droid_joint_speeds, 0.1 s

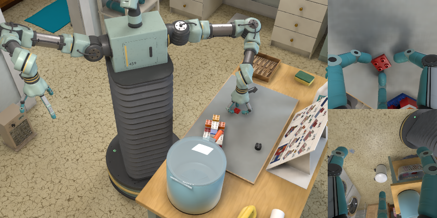R joints 7 114 8 109 -102 118 71, 321 -477 340, 0 0 -100, 0 100 0, 142, tips 0 -82 147, 71 41 147, -71 41 147. L joints 74 87 -99 119 -127 82 51, 317 458 17, 0 0 -100, 77 63 0, 47, tips 0 32 132, 27 -16 132, -27 -16 133. Torso joints 404. Base. Camera 1474 -262 1426, -66 18 -73, 28 96 -1

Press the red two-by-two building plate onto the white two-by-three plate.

[-0.01, 0.00, 0.00, 0.00, 0.00, 0.00, 0.00, 0.00, 0.000, 0.000, 0.000, 0.000, 0.000, 0.000, 0.000, 0.000, 0.000, -0.01, -0.03, 0.00, -0.02, 0.00, -0.01, 0.02, 0.67, 0.000, 0.000, 0.000, 0.000, 0.000, 0.000, 0.000, 0.000, 0.000, 0.000, 0.000, 0.000, 0.00]
